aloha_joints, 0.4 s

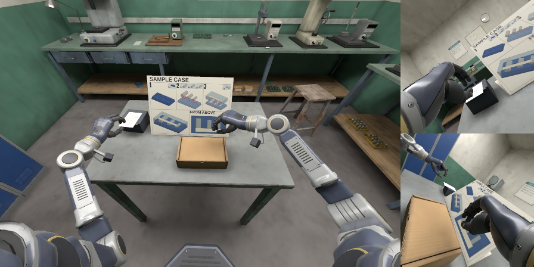R joints 46 54 -70 86 97 -47 -46, 566 -56 141, 24 49 -84, 42 72 55, 3, tips 16 37 125, 24 59 125, 6 51 126, -10 41 66, -21 39 60. L joints 44 19 -7 89 74 -51 -65, 587 379 129, 76 -13 -64, -63 12 -77, 14, tips 16 -36 122, 23 -68 124, 6 -62 123, -10 -40 65, -22 -39 59. Torso joints 553. Base. Camera 113 3 594, 69 2 -73, 3 -100 0
[0.769, 0.335, -0.116, 1.549, 1.287, -0.891, -1.138, 0.14, 0.016, -0.036, 0.122, 0.023, -0.068, 0.124, 0.006, -0.062, 0.123, -0.010, -0.040, 0.065, -0.022, -0.039, 0.059, 0.810, 0.937, -1.214, 1.495, 1.686, -0.824, -0.795, 0.03, 0.016, 0.037, 0.125, 0.024, 0.059, 0.125, 0.006, 0.051, 0.126, -0.010, 0.041, 0.066, -0.021, 0.039, 0.060, 0.553, 0.000, 0.000, 0.000]

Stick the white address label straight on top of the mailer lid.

[0.771, 0.325, -0.084, 1.516, 1.374, -0.834, -1.225, 0.27, 0.015, -0.026, 0.125, 0.024, -0.067, 0.125, 0.007, -0.067, 0.125, -0.010, -0.040, 0.065, -0.021, -0.039, 0.059, 0.785, 0.926, -1.156, 1.423, 1.786, -0.893, -0.968, 0.00, 0.015, 0.042, 0.125, 0.024, 0.051, 0.125, 0.006, 0.052, 0.126, -0.010, 0.041, 0.066, -0.021, 0.039, 0.060, 0.553, 0.000, 0.000, 0.000]
